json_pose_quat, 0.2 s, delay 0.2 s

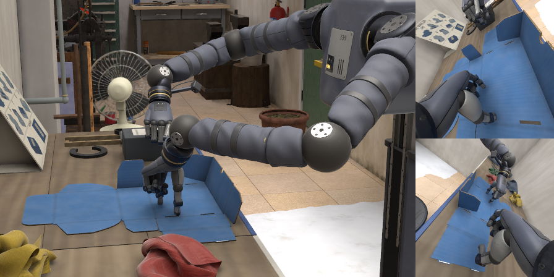R 504 -221 886, 3 13 -99, 18 97 14, 29, tips 16 16 107, 16 78 107, 6 43 74, -10 41 66, -22 39 59. L 550 56 837, 1 -1 -100, -34 94 -1, 44, tips 14 -4 124, 16 -83 125, 6 -43 73, -9 -41 64, -21 -40 58. Base. Camera 817 1547 1372, -23 -94 -24, -97 24 0
{"right": {"position": [0.504, -0.221, 0.886], "rotation": [0.009, 0.091, 0.994, 0.068], "gripper": 0.029, "thumb": [0.016, 0.016, 0.107], "index": [0.016, 0.078, 0.107], "middle": [0.006, 0.043, 0.074], "ring": [-0.010, 0.041, 0.066], "little": [-0.022, 0.039, 0.059]}, "left": {"position": [0.550, 0.056, 0.837], "rotation": [0.004, -0.175, 0.985, -0.003], "gripper": 0.044, "thumb": [0.014, -0.004, 0.124], "index": [0.016, -0.083, 0.125], "middle": [0.006, -0.043, 0.073], "ring": [-0.009, -0.041, 0.064], "little": [-0.021, -0.040, 0.058]}, "base": [0.000, 0.000, 0.000]}

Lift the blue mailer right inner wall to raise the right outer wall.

{"right": {"position": [0.495, -0.262, 0.823], "rotation": [0.003, 0.065, 0.996, 0.062], "thumb": [0.016, 0.016, 0.106], "index": [0.016, 0.078, 0.108], "middle": [0.006, 0.043, 0.075], "little": [-0.021, 0.039, 0.060]}, "left": {"position": [0.549, 0.059, 0.818], "rotation": [-0.002, -0.176, 0.984, 0.007], "gripper": 0.049, "thumb": [0.015, -0.003, 0.124], "index": [0.015, -0.090, 0.125], "middle": [0.006, -0.044, 0.072], "ring": [-0.010, -0.041, 0.064]}}
